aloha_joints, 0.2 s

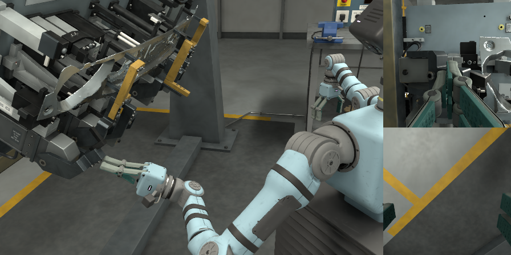R joints 68 22 46 9 -115 -16, 521 -388 752, 0 0 -100, 0 100 0, 120. L joints -9 52 112 -64 -77 8, 376 574 903, 44 79 43, -32 -32 89, 0. Torso joints 114. Camera -424 730 1373, 81 -41 -43, -47 -88 -5
[-0.157, 0.911, 1.955, -1.115, -1.347, 0.138, 0.00, 1.185, 0.377, 0.806, 0.154, -2.011, -0.285, 1.00, 0.114]

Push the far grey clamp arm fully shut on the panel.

[-0.156, 0.918, 1.958, -1.111, -1.353, 0.140, 0.00, 1.186, 0.375, 0.807, 0.153, -2.013, -0.283, 1.00, 0.114]
